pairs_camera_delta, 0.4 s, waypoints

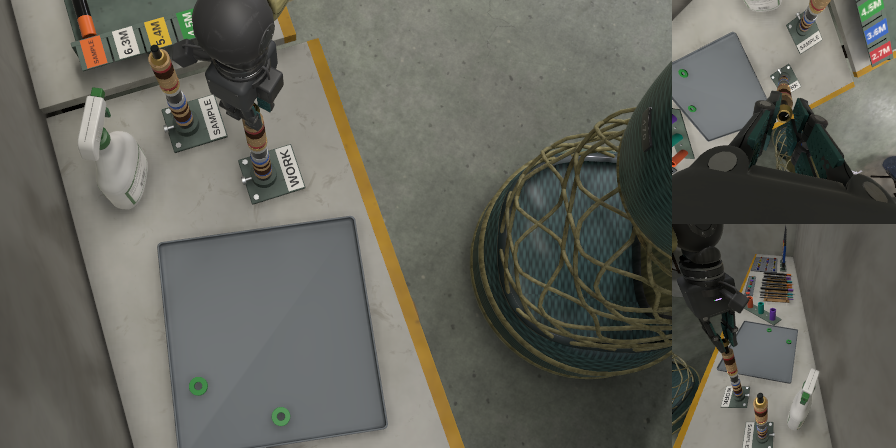R -116 -159 1115, -3 24 97, 49 -84 22, 19. Camera 1371, 2 -24 -97

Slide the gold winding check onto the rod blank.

position x=+0 y=+1 z=+5 rotation rx=+0.0 ry=-0.2 rz=-0.3 grip=-4
